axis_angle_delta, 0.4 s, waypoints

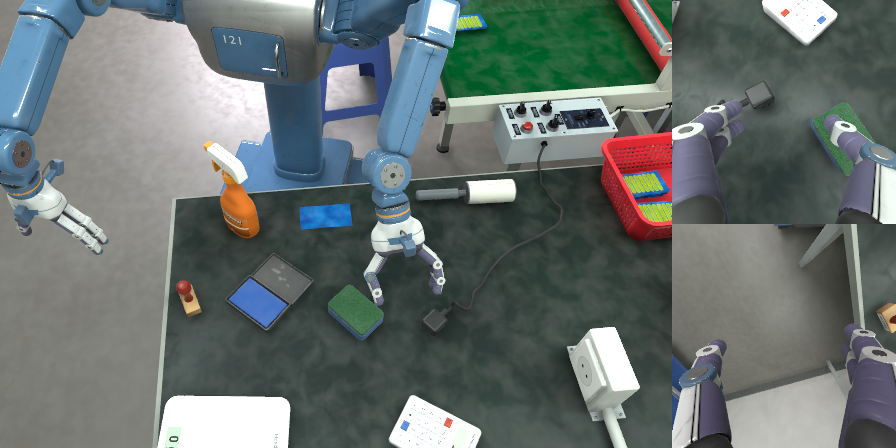R 659 -225 893, 0 0 -100, 0 100 0, 126, tips 0 -75 146, 12 74 147, -12 74 147. L 609 416 839, 48 30 -82, 43 -90 -8, 91, tips 0 54 145, 12 -53 147, -12 -53 147. Camera 1135 399 1776, -56 -12 -82, -21 98 0

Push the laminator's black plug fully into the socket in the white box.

right position: 0.0 0.0 0.0; rotation: -0.25 -0.97 -0.01 0.1
left position: -0.9 3.3 -1.2; rotation: 0.42 -0.40 -0.81 15.4; gripper: 9.1; thumb: 0.0 0.0 0.0; index: 0.0 0.0 0.0; middle: 0.0 0.0 0.0
